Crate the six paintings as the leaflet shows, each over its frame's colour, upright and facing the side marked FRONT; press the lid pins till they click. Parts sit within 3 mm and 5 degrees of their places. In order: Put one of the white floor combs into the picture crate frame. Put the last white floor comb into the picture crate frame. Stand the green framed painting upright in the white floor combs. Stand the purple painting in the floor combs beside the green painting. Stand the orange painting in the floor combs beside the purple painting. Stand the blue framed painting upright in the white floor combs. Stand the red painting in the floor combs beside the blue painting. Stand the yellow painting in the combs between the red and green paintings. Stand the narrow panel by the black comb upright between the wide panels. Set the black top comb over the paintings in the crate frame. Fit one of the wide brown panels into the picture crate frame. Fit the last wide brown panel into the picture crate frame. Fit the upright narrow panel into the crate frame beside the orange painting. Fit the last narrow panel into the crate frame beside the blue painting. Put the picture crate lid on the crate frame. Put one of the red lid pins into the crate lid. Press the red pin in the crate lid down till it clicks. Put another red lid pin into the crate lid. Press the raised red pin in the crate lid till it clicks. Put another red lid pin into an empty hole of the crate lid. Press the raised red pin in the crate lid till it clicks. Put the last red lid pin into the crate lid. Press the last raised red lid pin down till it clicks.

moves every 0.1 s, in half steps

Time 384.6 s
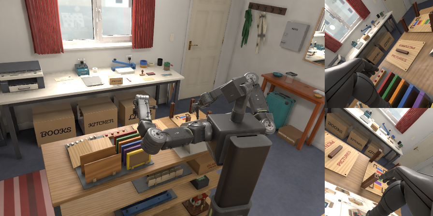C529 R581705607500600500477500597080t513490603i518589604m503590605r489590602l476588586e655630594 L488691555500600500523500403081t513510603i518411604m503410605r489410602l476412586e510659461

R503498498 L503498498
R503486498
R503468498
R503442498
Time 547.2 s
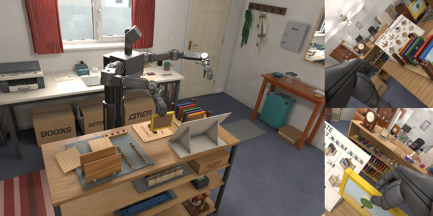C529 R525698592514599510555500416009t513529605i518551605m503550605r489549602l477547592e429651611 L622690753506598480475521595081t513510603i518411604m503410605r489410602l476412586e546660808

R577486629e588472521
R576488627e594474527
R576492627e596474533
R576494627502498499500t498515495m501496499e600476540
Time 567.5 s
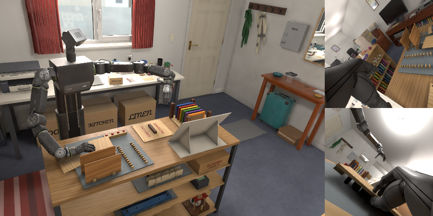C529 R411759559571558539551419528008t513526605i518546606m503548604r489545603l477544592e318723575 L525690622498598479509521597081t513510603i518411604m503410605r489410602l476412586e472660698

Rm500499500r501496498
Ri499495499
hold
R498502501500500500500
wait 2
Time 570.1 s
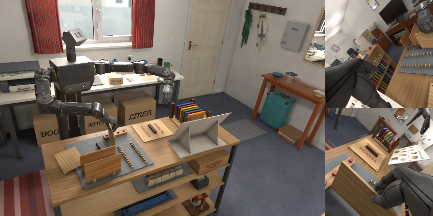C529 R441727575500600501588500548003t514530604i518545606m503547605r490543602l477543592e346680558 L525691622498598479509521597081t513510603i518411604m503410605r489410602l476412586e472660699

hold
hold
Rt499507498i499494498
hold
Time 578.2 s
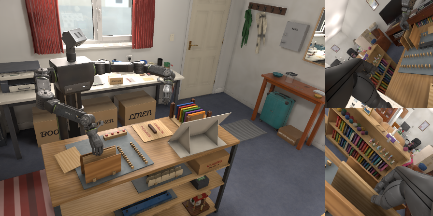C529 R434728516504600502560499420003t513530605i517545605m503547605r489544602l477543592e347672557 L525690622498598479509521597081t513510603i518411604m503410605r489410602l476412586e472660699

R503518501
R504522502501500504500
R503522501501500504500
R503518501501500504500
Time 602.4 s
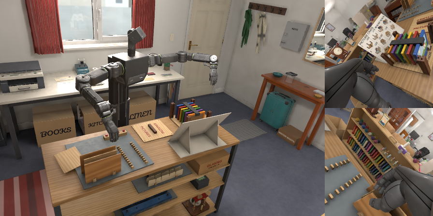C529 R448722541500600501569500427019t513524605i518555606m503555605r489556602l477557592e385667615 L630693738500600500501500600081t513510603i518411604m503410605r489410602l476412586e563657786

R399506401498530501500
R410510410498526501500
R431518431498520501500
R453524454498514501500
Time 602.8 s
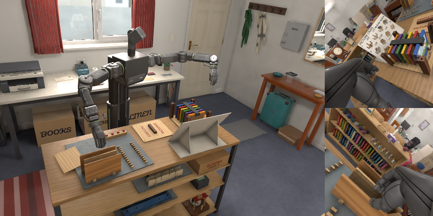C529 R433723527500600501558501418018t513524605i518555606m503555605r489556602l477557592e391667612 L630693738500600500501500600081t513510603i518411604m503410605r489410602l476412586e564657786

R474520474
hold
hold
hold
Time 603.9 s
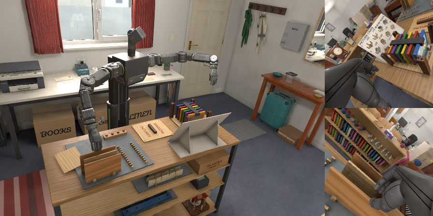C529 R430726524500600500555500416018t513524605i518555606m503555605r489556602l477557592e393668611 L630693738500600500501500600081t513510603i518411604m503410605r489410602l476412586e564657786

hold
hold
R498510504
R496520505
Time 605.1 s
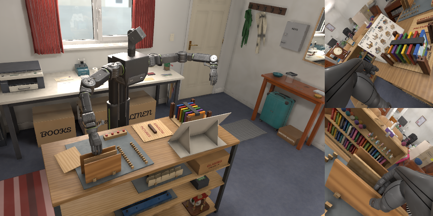C529 R430733524500600500554500416018t513524605i518555606m503555605r489555602l477557592e394670611 L630693738500600500501500600081t513510603i518411604m503410605r489410602l476412586e564657786

Rt500506500i500494500m500495500r500495500l500494500
Ri500493500m500495500r500494500
Rt500506500i500493500m500495500r500494500l500494499
Rt500506500i500493500m500495500r500494500l500494499
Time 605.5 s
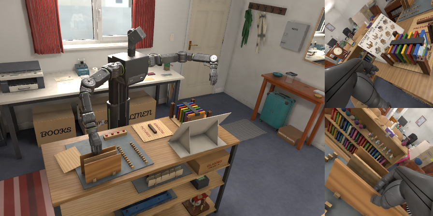C529 R430733524500600500554500416005t513530605i518547606m503549605r489549602l477550592e394670611 L630693738500600500501500600081t513510603i518411604m503410605r489410602l476412586e564657786

Rt500506500i500494500m500495500r500494500l500494500
Rt500501500i500497499m500494500r500494500
Rt500505499i499495499m500499500r500498499l500495500
Rt501511496i499494498m500500499r501498499l500495500
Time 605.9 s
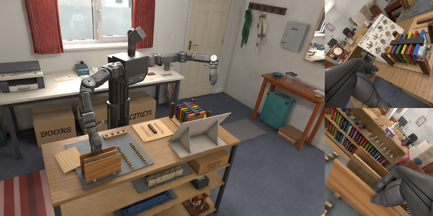C529 R430732524500600500554500416003t513529606i518545606m503545606r489545603l477544592e394670611 L630693738500600500501500600081t513510603i518411604m503410605r489410602l476412586e564657786

Rt501515495i499493498m500500499r501498499
Rm500499499r501498499
Rt501512496i499492497m500498499
hold
hold
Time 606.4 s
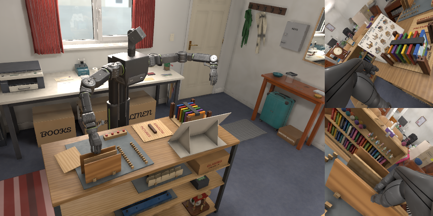C529 R430733524500600500554500416002t513531605i517545606m503546605r490545603l477541592e394670611 L630693738500600500501500600081t513510603i518411604m503410605r489410602l476412586e564657786

hold
hold
R499486503
R499466503
R498434501499500498500
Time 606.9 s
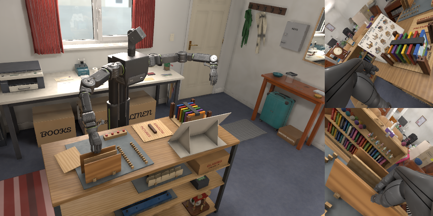C529 R430731524500600500554500416002t513531605i517545606m503546605r490545603l477541592e393670611 L630693738500600500501500600081t513510603i518411604m503410605r489410602l476412586e564657786

R497406502
R497378502
R499362503
R498354504r500499500l500499500
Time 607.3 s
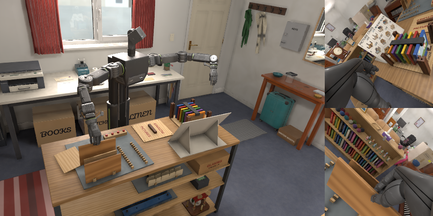C529 R430714524500600500554500416002t513531605i517545606m503546605r490545602l477541592e390666613 L629693738500600500501500600081t513510603i518411604m503410605r489410602l476412586e563657786

R499356503e511458498
R497372502
R498394504
R498430504
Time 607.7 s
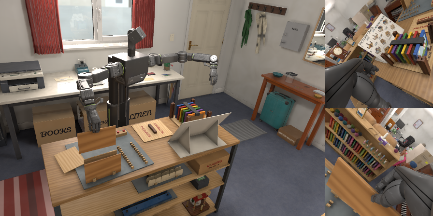C529 R430693524501600500554500416002t513531605i517545606m503546605r490545603l477540592e391660612 L630693738500600500501500600081t513510603i518411604m503410605r489410602l476412586e564657786

hold
hold
hold
hold
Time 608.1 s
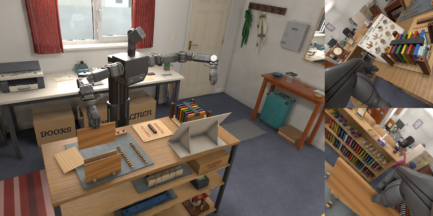C529 R430688524500600500554500416002t513531605i517545606m503546605r490545603l477540592e392659612 L630693738500600500501500600081t513510603i518411604m503410605r489410602l476412586e564657786

B500500501
B501503509
B502507525
B502512541
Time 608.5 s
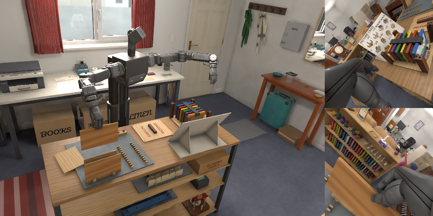C529 R437689524501600500557500418002t513531605i517546606m503546605r490545603l477540592e397659611 L630693744500600500498500600081t513510603i518411604m503410605r489410602l476412586e563657791

B503516554
B503519563
B503520566
B503519564
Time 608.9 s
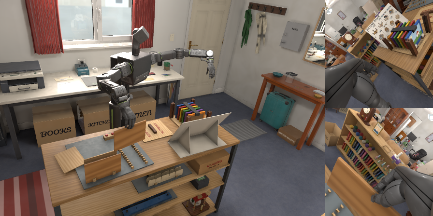C529 R482688533500600500571500430002t513531605i517545606m503546605r490545603l477540592e426659610 L632694784500600500480500598081t513510603i518411604m503410605r489410602l476412586e556657817

B503516556
B502513544
B502508529
B501503513
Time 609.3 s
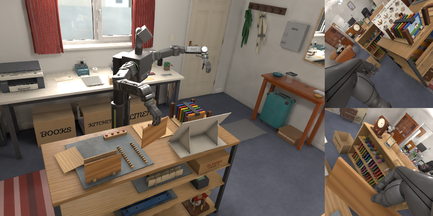C529 R514688544500600500580500440002t513531605i517545606m503546605r490545603l477540592e447659613 L627694814500600499467500594081t513510603i518411604m503410605r489410602l476412586e548657836

Rt500512496r500498499
hold
hold
hold
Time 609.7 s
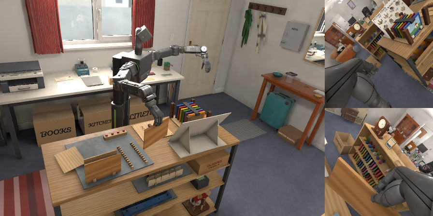C529 R514688543500600500580500440002t513531605i517546606m503546605r489545602l477540592e448659613 L626693814500600500466500594081t513510603i518411604m503410605r489410602l476412586e548657836

hold
R511498528500496500500 L494498480500504500500
R524500551500492500500 L490492452500510500500
R540502584500486500500 L483484416500518500500
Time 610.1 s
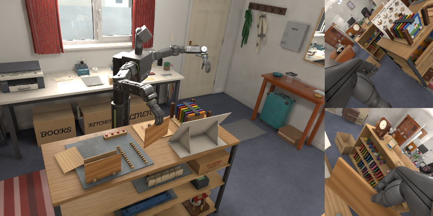C529 R516688547500600500581500442002t513531605i517546606m503546605r489545602l477540592e447659613 L626693811500600500468500595081t513510603i518411604m503410605r489410602l476412586e548657836

R554502608502482499500 L479478392500522500500
R563502626502478499500 L477476374500526500500
R567502635502476499500 L479476368499526498500e522478464
R569502639502476499500 L476476365497528499500
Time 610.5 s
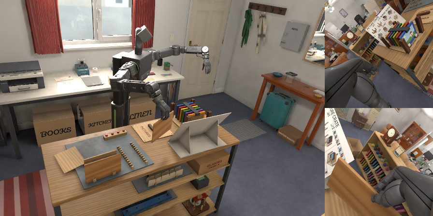C529 R526688564500600500587500451002t513531605i517546606m503546605r489545602l477540592e443661613 L623689793500600500481500598081t513510603i518411604m503410605r489410602l476412586e550655832

R569502639502474499500 L477476369498526501500
R571502638502474499500 L477478384498524501500
R571502638502474499500e532486498 L481482405500520500500
R572502639502474499500e544482498 L487490439
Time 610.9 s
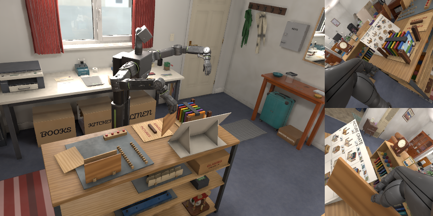C529 R537689586500600500593500463002t513531605i517546606m503546605r489545602l477540592e444661613 L620685773500600500494500600081t513510603i518411604m503410605r489410602l476412586e554652825

R572502639502472499500e549480499
R572502639503472501500
R574502638503472501500
R574502638502472499500
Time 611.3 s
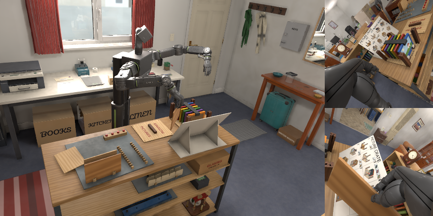C529 R549689607500600501597500477002t513531605i517546606m503546605r489545602l477540592e452658613 L620684769500600500497500600081t513510603i518411604m503410605r489410602l476412586e555652823

R574504636502470499500
R573502634502470499500e587480512
R574504636502470499500e593478518
R576502634502468499500e597476525
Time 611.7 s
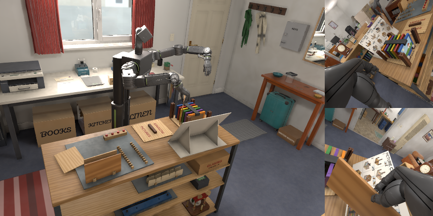C529 R562689628500600501600500493002t513531605i517546606m503546605r489545602l477540592e465655614 L620684769500600500497500600081t513510603i518411604m503410605r489410602l476412586e555652824

R576502634502468499500e602478532
R576502632500466500500
R576502632500466500500
R578504631502464499500
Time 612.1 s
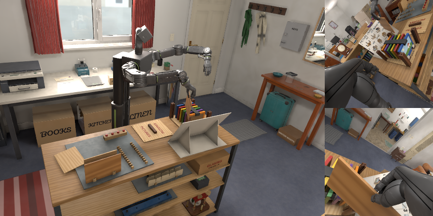C529 R575690649499600501599501512002t513531605i517546606m503546605r489545602l477540592e481653620 L620685769500600500497500600081t513510603i518411604m503410605r489410602l476412586e555652824

R578504631502464499500
R580504629502462499500e608500570
R580504629502460499500e607502580
R583504627502458499500e609504594
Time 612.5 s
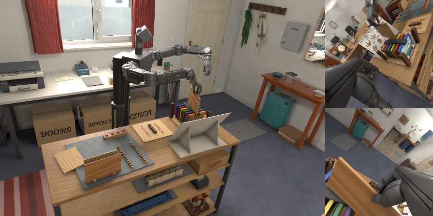C529 R588690670498600502595501532002t513531605i517546606m503546605r489545602l477540592e499653630 L620685769500600500497500600081t513510603i518411604m503410605r489410602l476412586e555652824

R584504625502456499500
R578508616502458499500
R572510603502460499500
R554516579502468499500
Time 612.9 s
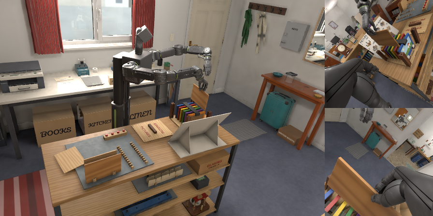C529 R602691689497600502585501553002t513531605i517546606m503546605r489545602l477540592e515655646 L620685770500600500497500600081t513510603i518411604m503410605r489410602l476412586e555652824

R534518552501478497500
R515516526
R504510509
R498504501
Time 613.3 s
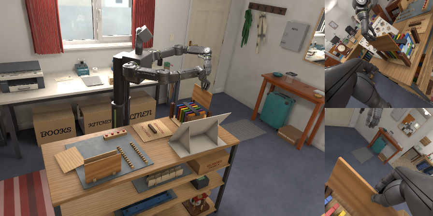C529 R606694696498600502579501561002t513531605i517546606m503546605r489545602l477540592e520658654 L620685770500600500497500600081t513510603i518411604m503410605r489410602l476412586e555652824

Rt499512496i500492497m501499500r500499500
hold
hold
hold
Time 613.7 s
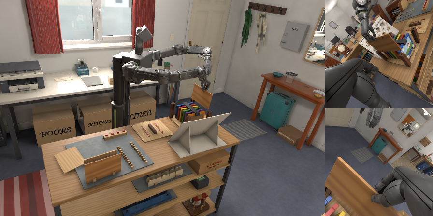C529 R607694696498600502579500561002t512531605i518545606m504546606r489545603l477540592e520658654 L620685770500600500497500600081t513510603i518411604m503410605r489410602l476412586e555652824

hold
R494498494
hold
Rr500497499
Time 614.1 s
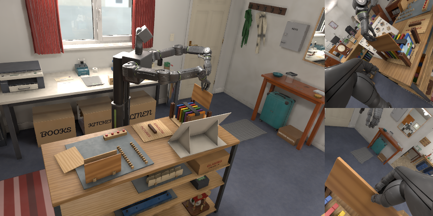C529 R607694695498600502579500561002t512531605i518545606m504546606r489545603l477540592e520658654 L620685770500600500497500600081t513510603i518411604m503410605r489410602l476412586e555652824

hold
R494500499
hold
hold
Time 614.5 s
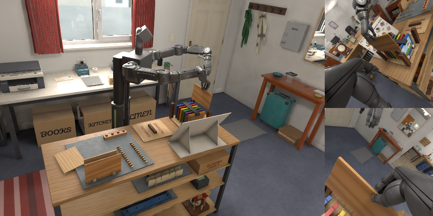C529 R606693695498600502579500561002t512531605i518546606m504546606r489545603l477540592e520658654 L620685770500600500497500600081t513510603i518411604m503410605r489410602l476412586e555652824

R498510497500508500500
R500518493500516500500
R503520491500516500500
R502514489
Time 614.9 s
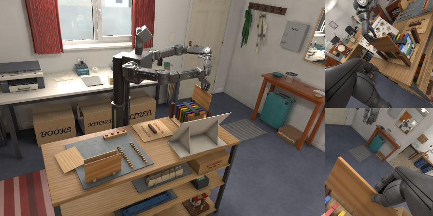C529 R607695695498600502583500556002t512531605i518546606m504546606r489545603l477540592e520658653 L620685770500600500497500600081t513510603i518411604m503410605r489410602l476412586e555652824

R502506492
R502502496500500500500
R504500499
R504502502
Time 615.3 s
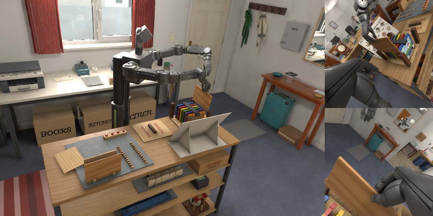C529 R608696694498600502584501555002t512531605i518546606m504546606r489545603l477540592e520659654 L620685770500600500497500600081t513510603i518411604m503410605r489410602l476412586e555652824

R505502504499498498500t501512496r501497499
R503502505
R502500503499496498500
R502500499
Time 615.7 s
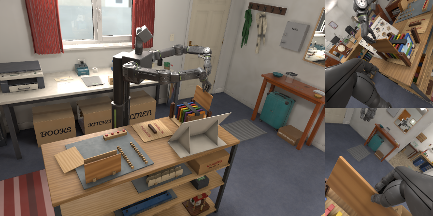C529 R610696695498600502583500556002t513531605i518546606m504546606r489544603l477540592e521659656 L620685770500600500497500600081t513510603i518411604m503410605r489410602l476412586e555652824

R498502494500498500500
R497502488500502500500
hold
hold
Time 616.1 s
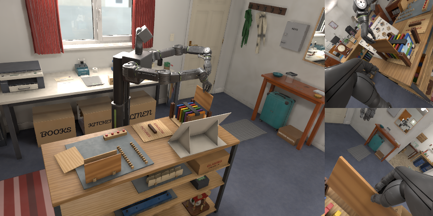C529 R610697693498600502583501556002t513531605i518546606m504546606r489544603l477540592e521660656 L620685770500600500497500600081t513510603i518411604m503410605r489410602l476412586e555652824

R493502497500502500500
hold
R494500499
hold
hold
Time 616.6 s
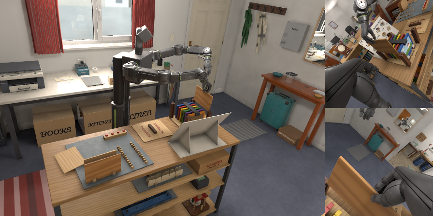C529 R610697693498600502583501555002t513531605i518546606m504546606r489544603l477540592e521660656 L620685770500600500497500600081t513510603i518411604m503410605r489410602l476412586e555652824

R493500497499498498500
R492500495
R492500495500496500500
R493502497500498500500
